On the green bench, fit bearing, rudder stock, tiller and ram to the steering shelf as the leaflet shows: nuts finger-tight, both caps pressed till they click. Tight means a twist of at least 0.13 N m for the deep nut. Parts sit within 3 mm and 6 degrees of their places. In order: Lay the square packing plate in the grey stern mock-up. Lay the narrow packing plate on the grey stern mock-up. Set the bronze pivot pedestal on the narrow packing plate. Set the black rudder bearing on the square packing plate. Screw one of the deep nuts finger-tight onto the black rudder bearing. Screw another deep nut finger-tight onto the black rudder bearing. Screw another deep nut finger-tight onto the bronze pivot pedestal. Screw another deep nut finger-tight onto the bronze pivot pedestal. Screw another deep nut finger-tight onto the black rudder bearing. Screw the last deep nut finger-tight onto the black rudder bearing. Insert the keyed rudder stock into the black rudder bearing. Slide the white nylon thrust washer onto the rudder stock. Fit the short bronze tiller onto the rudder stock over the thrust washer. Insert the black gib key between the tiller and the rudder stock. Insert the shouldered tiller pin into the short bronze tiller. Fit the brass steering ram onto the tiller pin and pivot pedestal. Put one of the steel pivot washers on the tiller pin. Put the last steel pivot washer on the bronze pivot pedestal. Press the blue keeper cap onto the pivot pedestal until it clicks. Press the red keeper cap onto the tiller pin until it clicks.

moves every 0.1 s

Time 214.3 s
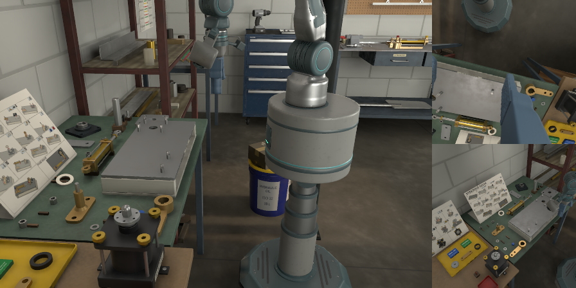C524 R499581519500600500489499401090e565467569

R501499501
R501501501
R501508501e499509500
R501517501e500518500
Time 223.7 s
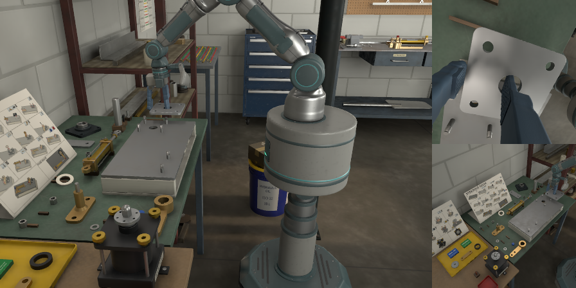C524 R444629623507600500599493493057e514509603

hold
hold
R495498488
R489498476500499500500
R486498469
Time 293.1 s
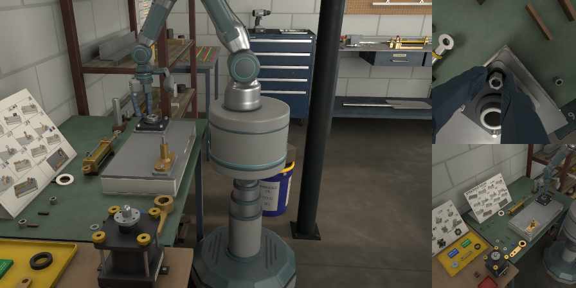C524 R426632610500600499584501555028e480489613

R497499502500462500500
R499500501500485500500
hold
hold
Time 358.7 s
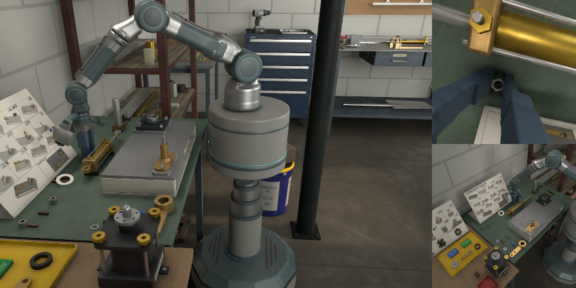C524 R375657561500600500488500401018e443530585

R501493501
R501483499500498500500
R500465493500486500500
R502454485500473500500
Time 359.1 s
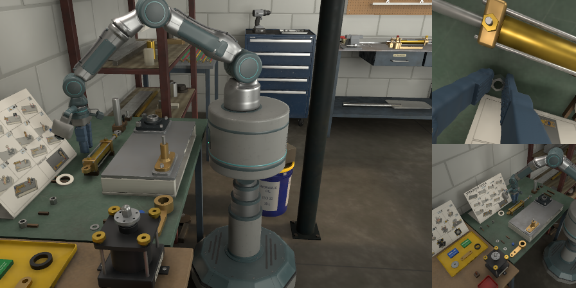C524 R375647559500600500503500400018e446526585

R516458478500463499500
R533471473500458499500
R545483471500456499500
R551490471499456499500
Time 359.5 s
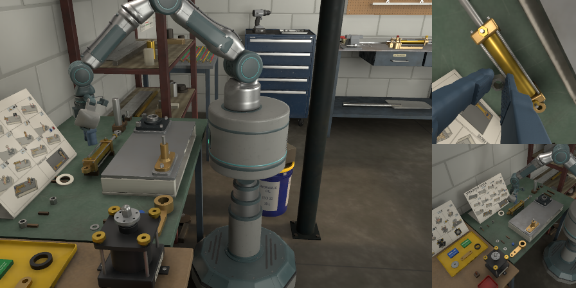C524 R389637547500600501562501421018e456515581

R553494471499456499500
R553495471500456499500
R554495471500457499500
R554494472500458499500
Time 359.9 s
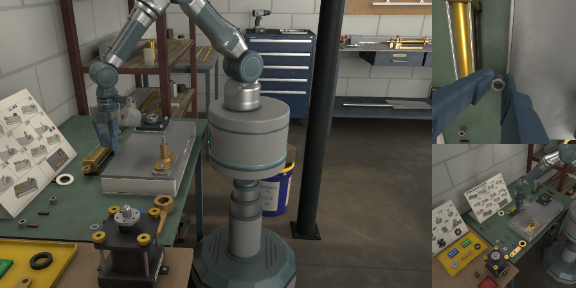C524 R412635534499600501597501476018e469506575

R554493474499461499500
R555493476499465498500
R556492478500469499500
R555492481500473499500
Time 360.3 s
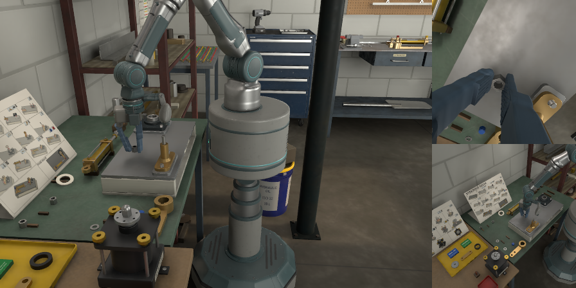C524 R433632524499600501597501522018e482499570

R546492486500480499500
R533494491500487499500
R517497496500494499500
R505498499
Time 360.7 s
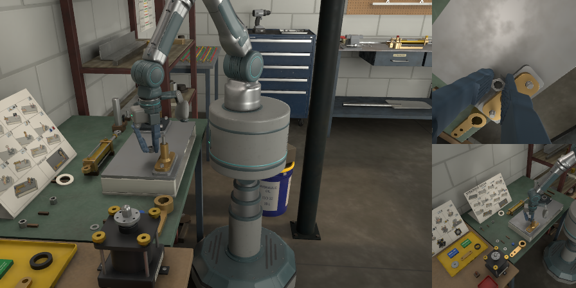C524 R448630519500600501590500543018e490496569

hold
hold
R515499507499500500500
R528500514
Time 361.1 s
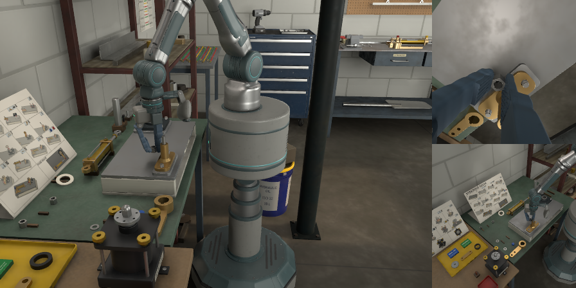C524 R452631521500600500590500543018e491495570

R533500516
R528501514
R516501508
R506500503
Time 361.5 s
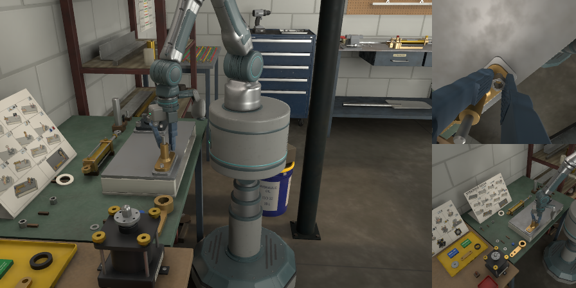C524 R461631526500600500590500543018e496492573

hold
hold
hold
R501501501
R501503501
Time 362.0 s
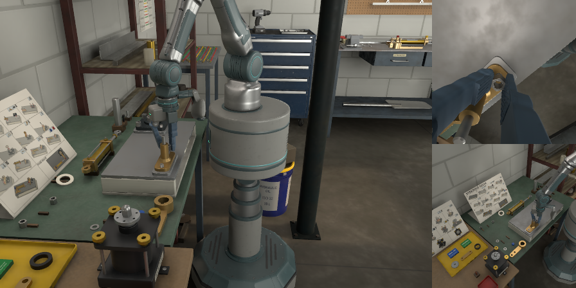C524 R461632526500600500590500543018e496492572

R501504501
R501503501
R501499501
hold
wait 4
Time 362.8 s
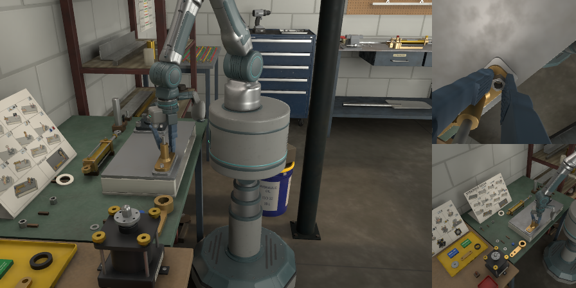C524 R461633526500600500590500543018e495492572

R501499501500504500500
R501500500500524500500
R501500498500546500500
R501501497500557500500
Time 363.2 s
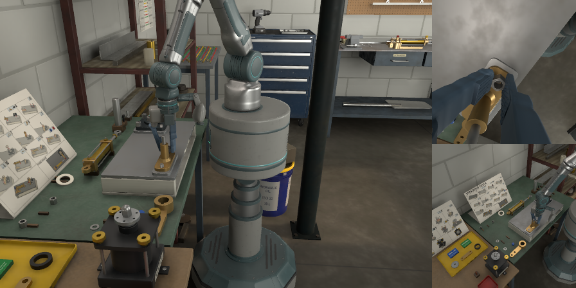C524 R461633525501600500600499509018e495493571

R500501496500559500500
R500501496500559501500
R500501497501559501500
R500501498501558500500
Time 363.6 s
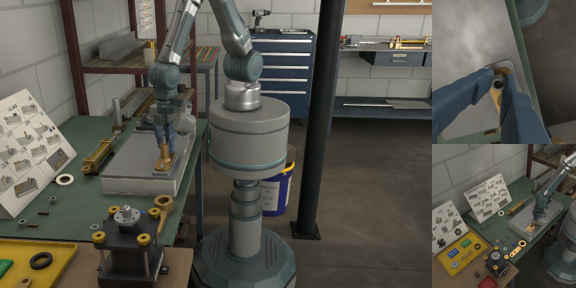C524 R460633523501600499570499428018e495493570

R500501500500558501500
R499501501501559501500
R498501502501559501500
R498501503501559501500
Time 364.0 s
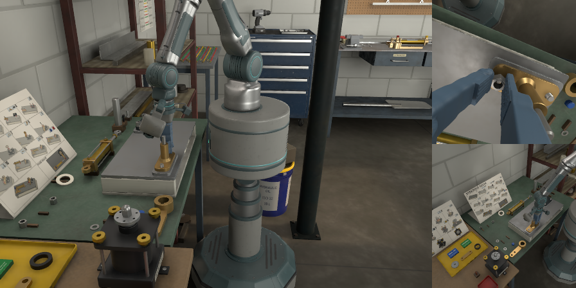C524 R458633522500600499489499401018e494494570

R498500503501559501500
R499500503501559500500
R500499503502559500500
R501499504502559500500
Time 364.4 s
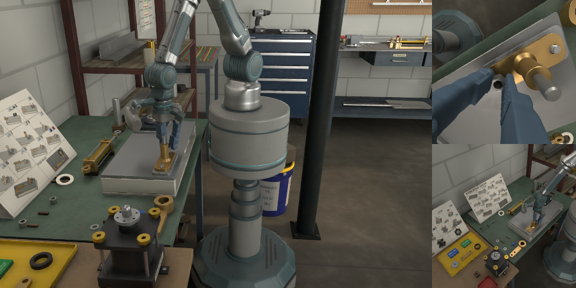C524 R457633523500600499423499437018e493494571

R501499504501559500500
R502497504501559500500
R503496504501555500500
R503496502501534500500
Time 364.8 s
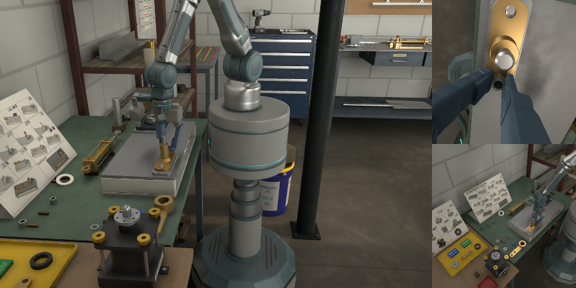C524 R457633526499600499404499529018e494493572

R502496500501512500500
hold
hold
R501499501500500500500
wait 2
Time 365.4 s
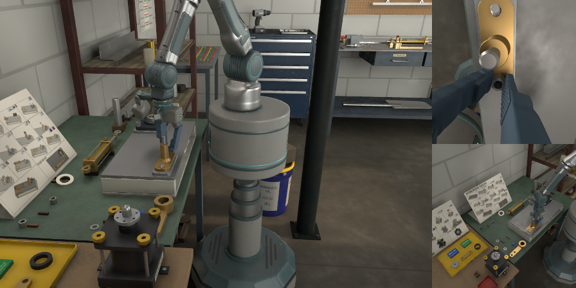C524 R457633526499600500408499539018e493493572

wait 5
R501499501500500500510
hold
hold
hold
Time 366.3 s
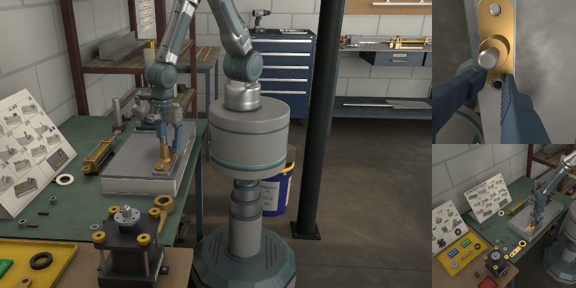C524 R457633526499600500408499539028e493493572

hold
R500498499500486500500
R498497497500463499500
R499497495500449499500
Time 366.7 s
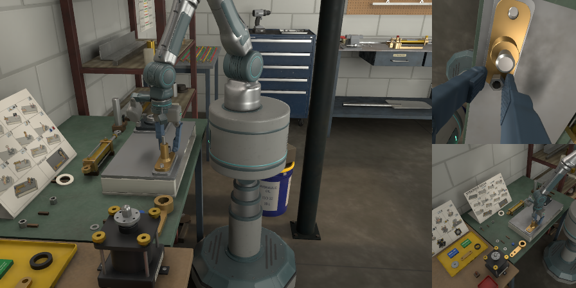C524 R456633525500600500400500503028e493493571

R501498495500445500500
R503498495500444500500
R504498495499445500500
R505499496499445499500
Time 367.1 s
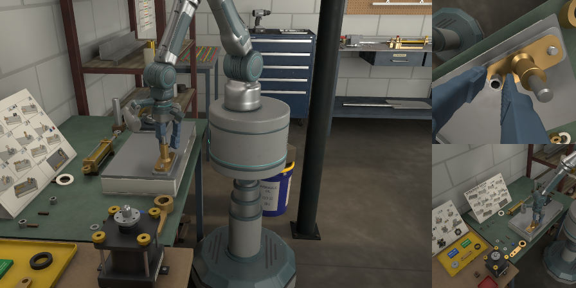C524 R457633522499600500431500428028e493494570

R506499498500445499500
R506499499500445500500
R507499500499445500500
R507498501499445499500
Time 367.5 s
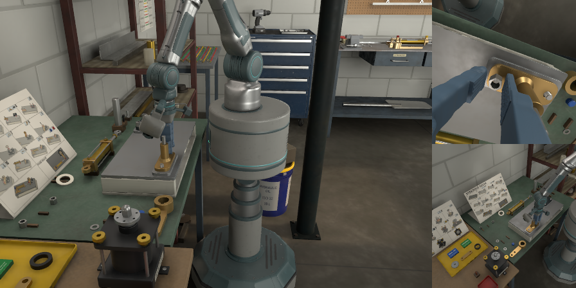C524 R459633522499600500507500400028e495494570

R507498502500445499500
R507499503500445499500
R506499504499445499500
R505498506499445499500
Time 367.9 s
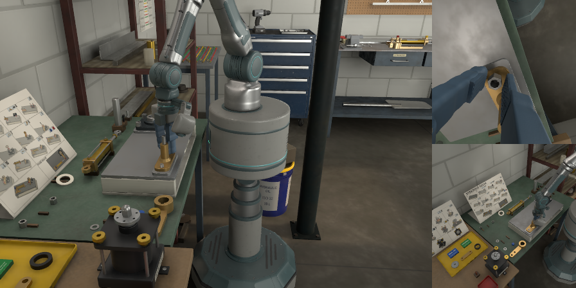C524 R461633523500600499579499439028e495493570

R504498507500445500500
R503499507500445500500
R502500506500445499500
R499500506500445499500
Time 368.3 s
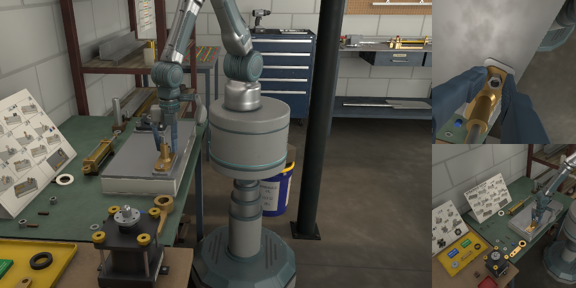C524 R462633525501600500598499518028e496492572

R497499505500445500472
R497499504500460500500
R499499502500482500500
hold
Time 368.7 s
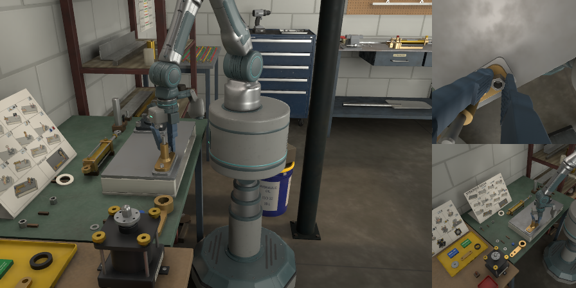C524 R461633526501600500579500561018e495492572

hold
R502499500500515500500
R503499498500538501500
R503499497500552501500
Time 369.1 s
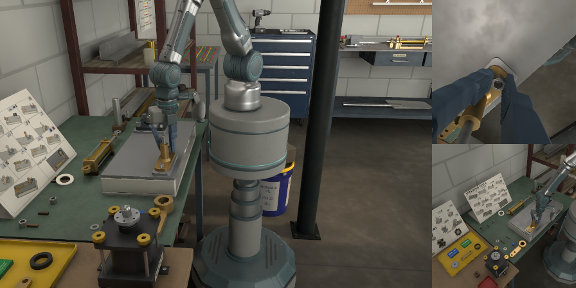C524 R461633525500600500596500529018e495492572

R502499497500555500500
R502499497500556500500
R501499497500555501500
R500499497500555501500
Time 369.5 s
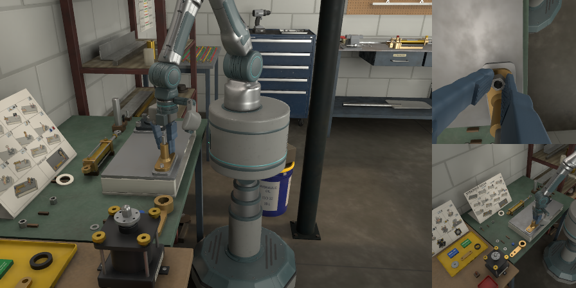C524 R461633523501600499585499448018e495493571

R499499498501555501500
R499499498501555501500
R498499499501555501500
R498499500501555501500
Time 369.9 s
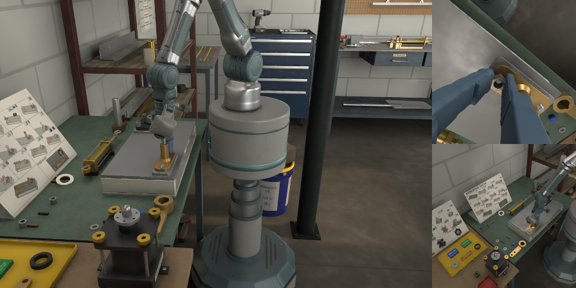C524 R459633522501600499518499402018e494493570

R498499500501555501500
R498499501501556501500
R498499502501556501500
R499499503502555501500
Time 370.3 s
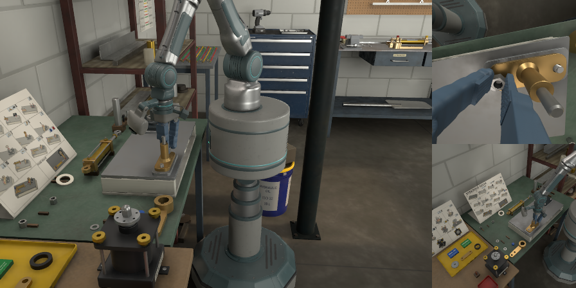C524 R457633523500600499447499415018e494494570

R499499503502555501500
R500499504501555500500
R501499504501555500500
R501499504501555500500
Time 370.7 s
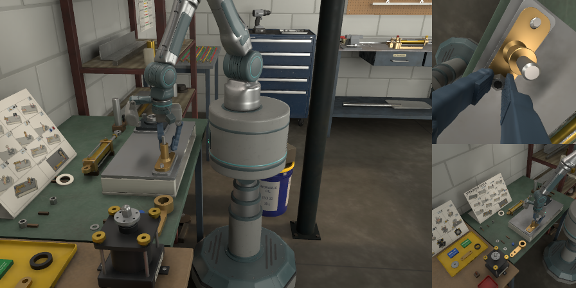C524 R456633524499600499402499482018e493493571

R502499504501555500510
R502498503501541500500
R501498502501519500500
hold
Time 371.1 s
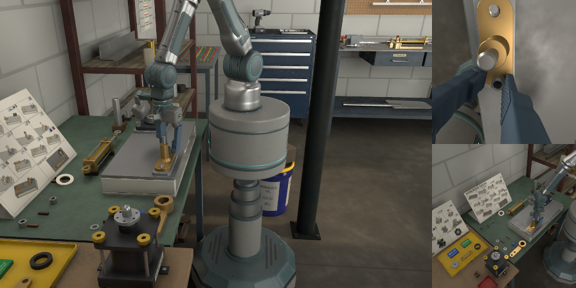C524 R456633526499600500408499540028e493493571

hold
hold
hold
R499498499500477499500
R498498497500454499500
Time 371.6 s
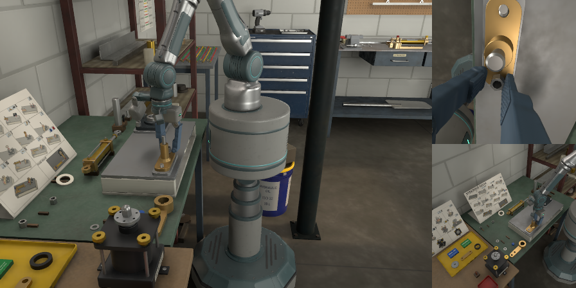C524 R456633525500600500402500517028e493493571

R499498496500446500500
R502497495499447500500
R503497495499447500500
R504498496499447500500
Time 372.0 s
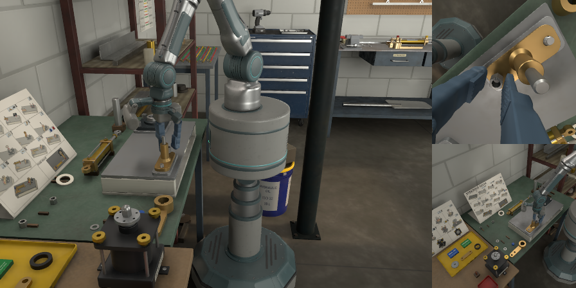C524 R456632523499600500420499441028e493494570

R505499497500447499500
R506499498500447499500
R506499498499447499500
R507499500499447500500
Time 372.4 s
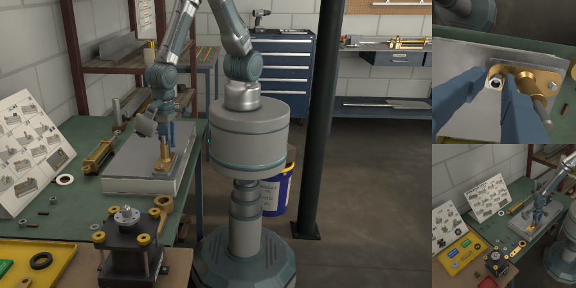C524 R458633522500600500487500401028e494494570

R507499501499447500500
R507498502500448499500
R506499503500448499500
R506501504499447499500
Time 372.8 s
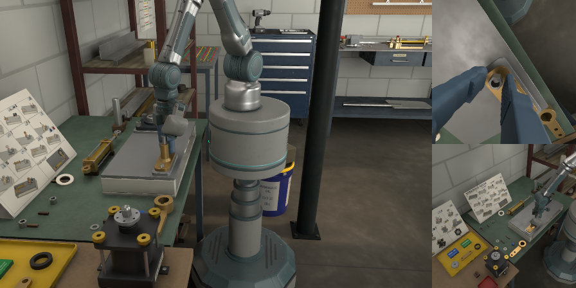C524 R461633522500600500562500422028e495493570

R504500506499447499500
R501499507500451500472
R500499505500469500500
R501499502
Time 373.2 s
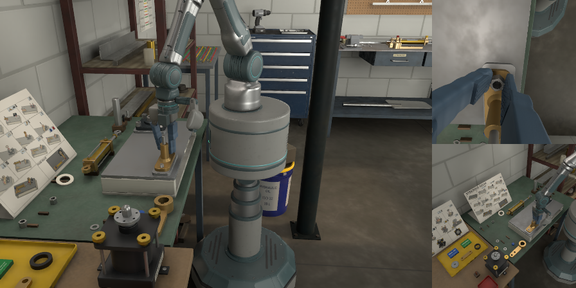C524 R461633524500600500595500468020e495493571

hold
hold
hold
R502498500500504501500
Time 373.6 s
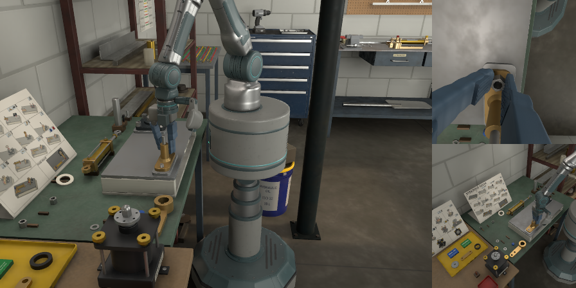C524 R461633524501600499595499468018e495493571

R501498499501522501500
R500499498501542501500
R499499497500552501500
R498499498500554501500
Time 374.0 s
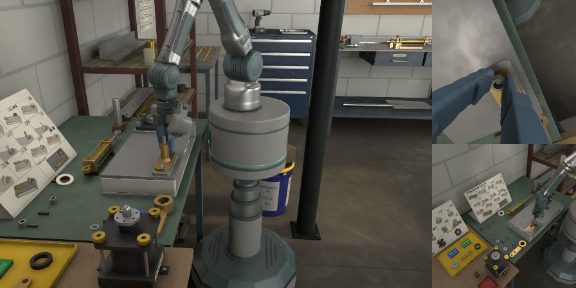C524 R460633523501600499559499419018e495493570

R497499499501554501500
R497499499501554501500
R497499500501553501500
R497499501501552501500
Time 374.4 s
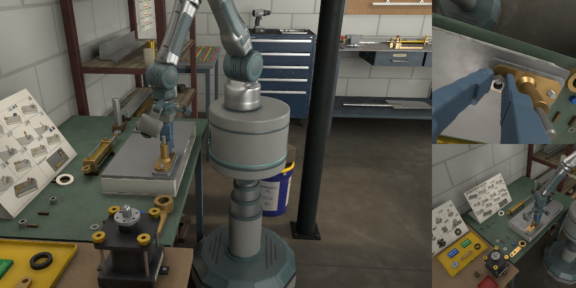C524 R459633522501600499482499402018e494494570

R497499502502552501500
R497499503502553501500
R498499504502553501500
R498498505502553501500
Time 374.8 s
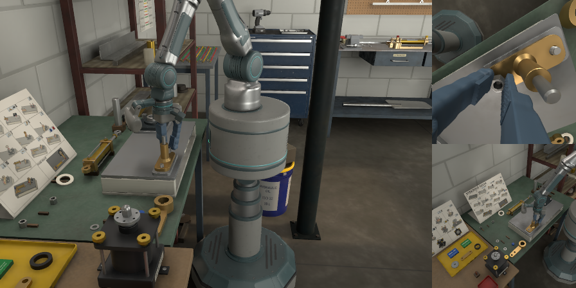C524 R457633523500600499423499437018e493494571

R499499505502552500500
R500499506502552500500
R501499506502553500500
R502499506501549500510
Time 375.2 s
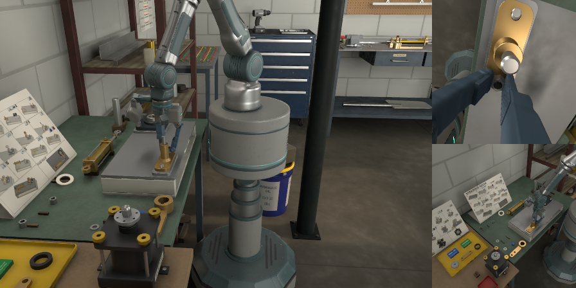C524 R456633525499600499401499511018e493493571

R502498504501531500500
R501498503
hold
hold
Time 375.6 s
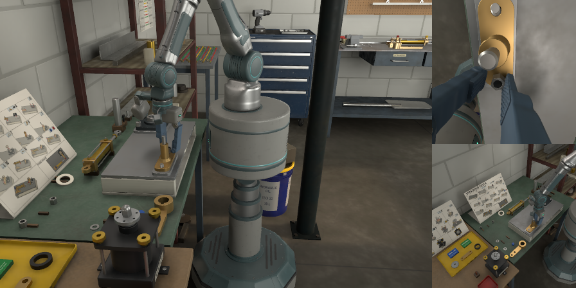C524 R456633526499600500407499538028e493493571

hold
hold
R499499499500478500500
R498499497500456499500
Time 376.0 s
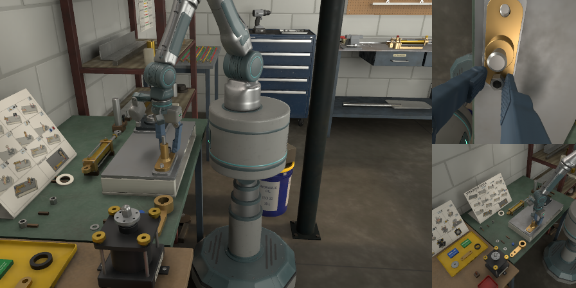C524 R456633525499600500401499516028e493494571

R499498496500448499500
R501496496499447500500
R504496496499447500500
R505498496500448500500
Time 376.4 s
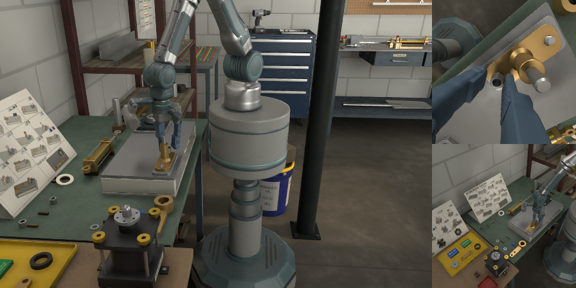C524 R456632523500600500414500448028e493494571

R505499496500448500500
R505499497499448499500
R506499499499448499500
R507499500499448499500
